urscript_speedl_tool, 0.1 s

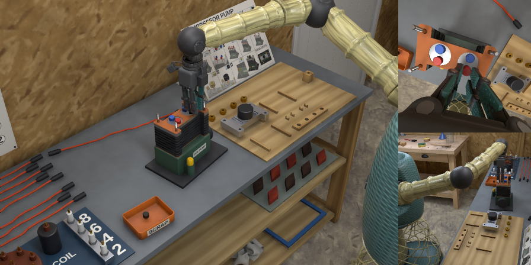R -29 971 1385, 1 100 0, 62 -1 78, 18. Camera 1197, -1 62 79, 100 1 0

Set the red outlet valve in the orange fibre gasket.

speedl(in_tool([0.000, 0.000, 0.000, 0.00, 0.00, 0.00]), a=5)
rq_move(255)
